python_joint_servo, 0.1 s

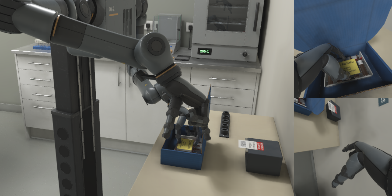R joints 19 97 -35 121 61 -41 -7, 551 -403 269, 23 -46 -86, 71 68 -18, 71, tips 17 -13 122, 29 105 124, 6 44 75, -13 40 67. L joints -6 12 -52 103 -26 -60 88, 432 -30 46, 9 -41 -91, -94 -32 6, 27, tips 17 -16 124, 26 -76 125, 6 -43 75, -13 -40 66. Torso joints 850. Base. Camera 757 -1067 613, -41 85 -35, 90 44 1
right.servo_j([0.326, 1.692, -0.605, 2.116, 1.058, -0.724, -0.117])
right.gripper.move(0.071)
right.move_thumb(0.017, -0.013, 0.122)
right.move_index(0.029, 0.105, 0.124)
right.move_middle(0.006, 0.044, 0.075)
right.move_ring(-0.013, 0.040, 0.067)
left.servo_j([-0.103, 0.217, -0.915, 1.793, -0.451, -1.039, 1.531])
left.gripper.move(0.027)
left.move_thumb(0.017, -0.016, 0.124)
left.move_index(0.026, -0.076, 0.125)
left.move_middle(0.006, -0.043, 0.075)
left.move_ring(-0.013, -0.040, 0.066)
torso.move(0.850)
base.move(0.000, 0.000, 0.000)

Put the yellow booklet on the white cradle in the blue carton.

right.servo_j([0.300, 1.595, -0.541, 2.055, 1.271, -0.815, -0.474])
right.gripper.move(0.070)
right.move_index(0.029, 0.105, 0.123)
right.move_ring(-0.013, 0.040, 0.066)
left.servo_j([-0.103, 0.217, -0.916, 1.787, -0.455, -1.034, 1.535])
left.gripper.move(0.028)
left.move_thumb(0.016, -0.016, 0.124)
torso.move(0.851)
